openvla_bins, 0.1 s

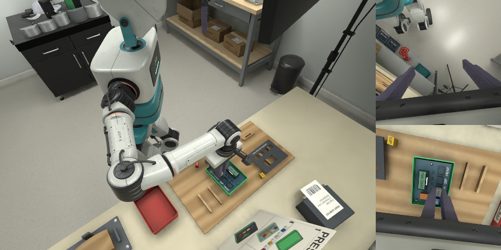R 128 183 797, 4 62 78, -79 50 -35, 13. L 79 -492 978, 5 62 78, 5 -79 62, 128. Base. Camera 1662, -5 -62 -78

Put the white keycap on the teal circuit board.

128 129 129 128 128 128 14 128 128 128 128 128 128 255 128 128 128
